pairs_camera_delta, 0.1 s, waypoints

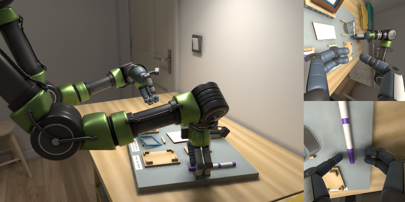R 126 194 811, 1 95 31, 16 31 -94, 48, tips 0 -36 136, 12 30 133, -12 30 133. L 9 -14 1001, 47 66 -59, -6 -64 -77, 21, tips 0 20 130, 12 -19 131, -12 -19 131. Base. Camera 1310, -2 -95 -30

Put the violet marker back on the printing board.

R: position x=-1 y=-3 z=+1 rotation rx=-0.5 ry=-0.2 rz=+0.2 grip=+26 thumb thumb_x=+0 thumb_y=-21 thumb_z=+7 index index_x=+0 index_y=+5 index_z=+2 middle middle_x=+0 middle_y=+5 middle_z=+2 | L: position x=+1 y=+1 z=+9 rotation rx=+9.6 ry=-0.3 rz=-7.9 grip=-1 thumb thumb_x=+0 thumb_y=+0 thumb_z=+0 index index_x=+0 index_y=+1 index_z=+0 middle middle_x=+0 middle_y=+1 middle_z=+0 | base forward=+0 left=+0 turn_left=+0.0
